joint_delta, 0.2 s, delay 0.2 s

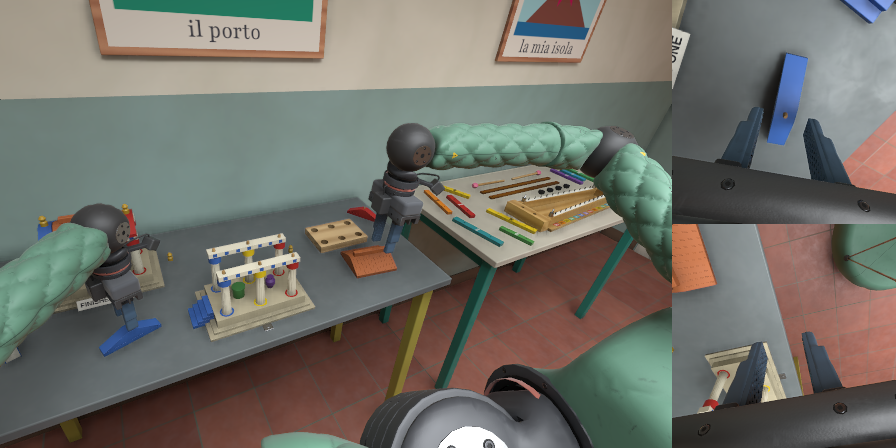R joints 101 20 -86 118 -77 86 -8, 544 132 212, -3 10 -100, -96 -28 0, 36. L joints 122 97 -122 116 87 -92 145, 540 654 61, 0 0 -100, -82 -57 0, 41. Torso joints 469. Camera -58 411 651, 82 -23 -53, -21 -97 9

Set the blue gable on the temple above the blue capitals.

R516586492581510529494500 L481500513500500506498500 T501
